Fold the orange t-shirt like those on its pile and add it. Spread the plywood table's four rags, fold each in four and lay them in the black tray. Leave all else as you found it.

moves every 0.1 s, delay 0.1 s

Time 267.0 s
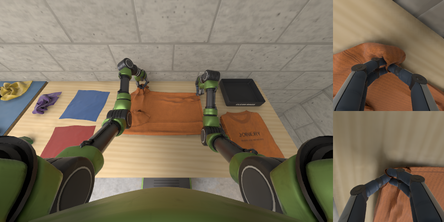C558 R564668397500600500520500402000t500495641i512506644m488507644e561639297 L455663410501600506591497541000t500505641i512493644m488494644e442624315 E500558

L499497499
hold
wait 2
R500498497501500500500 L500494496501499500500
R500496495 L500489494501497500500
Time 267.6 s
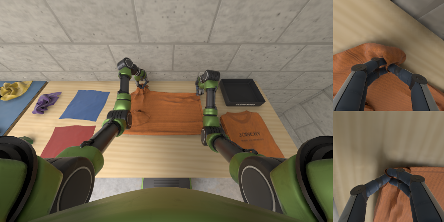C558 R564668397500600500520500402000t500495641i512506644m488507644e561639297 L455662410500600507591497542000t500505641i512493644m488494644e442625314 E500558

R500494491502500500500 L499482490502496500500
R501493488503500500500 L499477485503494499500
R501492486504500500500 L499474481504494499500
R501492484504500500500 L498474478504493499500
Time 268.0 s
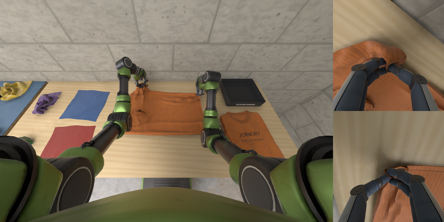C558 R564666394500600503520502402000t500495641i512506644m488507644e560640295 L455657408500600509589496546000t500505641i512493644m488494644e443627312 E500558

R500492483504500500500 L498477475504493499500
R500492482504500500500 L498480472505493499500
R500493482505500500500 L499483470505494499500
R500493482505500500500 L499486468505495499500
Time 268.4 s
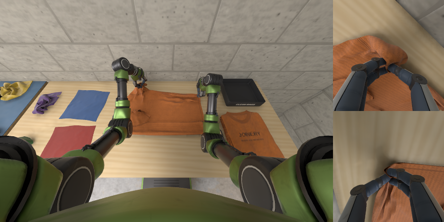C558 R564664389500600507520507402000t500495641i512506644m488507644e560644290 L454650400500599514585492552000t500505641i512493644m488494644e443633306 E500558

R500493482505500500500 L499488467504496499500
R500494482504500500500 L499491466504497500500
R500495483504500500500 L499493466504497500500
R500497482504500500500 L499495465504497500500
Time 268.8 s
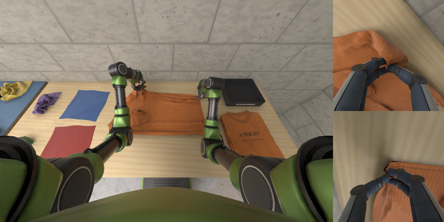C558 R564662384500599513520513403000t500495641i512506644m488507644e560648282 L454646389500598520583489555000t500505641i512493644m488494644e443641296 E500558

R500498482505500500500 L499498466504497499500
R500500481505500500500 L499502466504497499500
R500502481504500500500 L499507467
R500504481504500500500 L499511468503498500500
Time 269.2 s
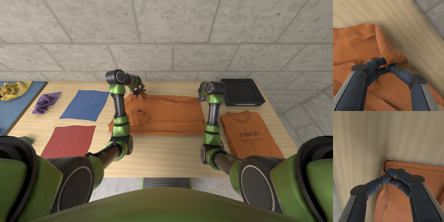C558 R564662379500598517520517404000t500495641i512506644m488507644e560650277 L453646380500597524581486557000t500505641i512493644m488494644e443645288 E500558

R500505482504500500500 L499514469503498500500
R500506482504500500500 L500517470503498500500
R500507482504500500500 L500518470503499500500
R500507482504500500500 L499518471503499499500
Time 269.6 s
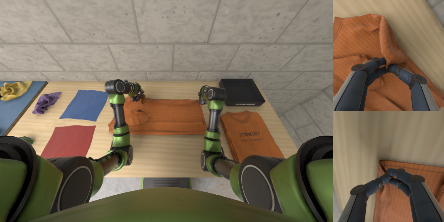C558 R564663374500598522520521404000t500495641i512506644m488507644e559652270 L453651371500596527580484558000t500505641i512493644m488494644e444650277 E500558

R500508483504500500500 L499518471503499500500
R500508484504500500500 L499518471503499500500
R500509484504500500500 L499519471503500500500
R500510483 L498520472
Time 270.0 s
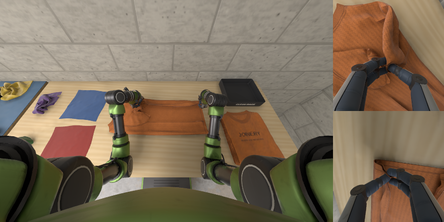C558 R564666369500597526520525405000t500495641i512506644m488507644e558654262 L453657362500595530579482558000t500505641i512493644m488494644e444654264 E500558

R500511484503500500500 L498521473502500500500
R500511485503500500500 L498521474502500500500
R500511487503500500500 L499518478502500500500
R500508489503500500500 L499515482502500500500
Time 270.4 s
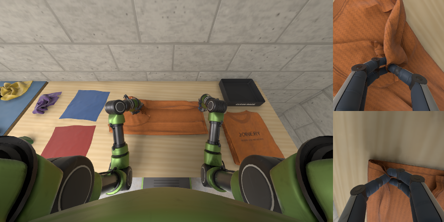C558 R564670364500596529520529406000t500495641i512506644m488507644e557655252 L452664353500594533579480558000t500505641i512493644m488494644e445656249 E500558

R500505493 L500509489
hold
hold
hold
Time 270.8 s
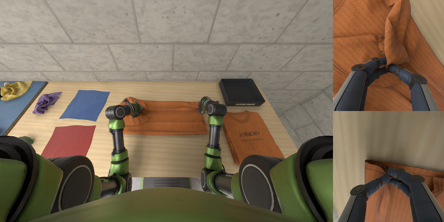C558 R564671363500595531520530407000t500495641i512506644m488507644e557656250 L452667351500594534579479558000t500505641i512493644m488494644e446656245 E500558

L500500499
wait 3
R500500499501500500500 L500502495501500500500
R500502499502500500500 L501504491502500500500
R500502499503500500500 L501506487503500500500
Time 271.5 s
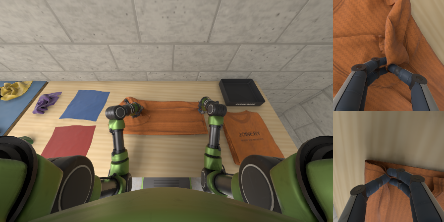C558 R564671363500595531520531407000t500495641i512506644m488507644e557656249 L452667351500594534579479558000t500505641i512493644m488494644e446656244 E500558

R500502499503500500500 L501507486503500500500
L501505489503500500500
R500501499
hold
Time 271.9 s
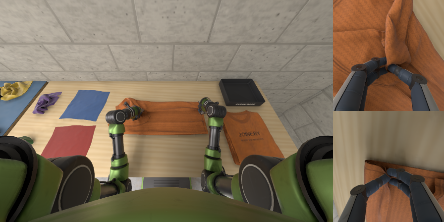C558 R564672363500594534520533408000t500495641i512506644m488507644e556656247 L452669347500593537579477557000t500505641i512493644m488494644e446655238 E500558

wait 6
Rt500513494i500489495m500488495 Lt500489495i500510496m500509496
Rt500505498i500495498m500494498 Lt500492497i500508497m500506498
Rt500494503i500505501m500504501 Lt500494498i500507498m500505498
R500498499t500490504i500508502m500506502 Lt500500501i500502499m500501500
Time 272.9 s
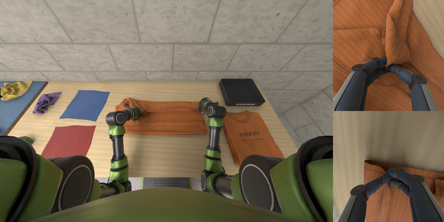C558 R564672363500594534520533408000t500495641i512506645m488507645e556656247 L453669347500593538579477557000t500505642i512492645m488493644e446655237 E500558

Rt500488504i500508502m500507502 L500499498t500507503i500496501m500495502
Rt500492503 Lt500509503i500494501m500493502
Rt500498501i500502501m500502501 Lt500510503i500493502m500492502
Lt500505501i500496501m500496501
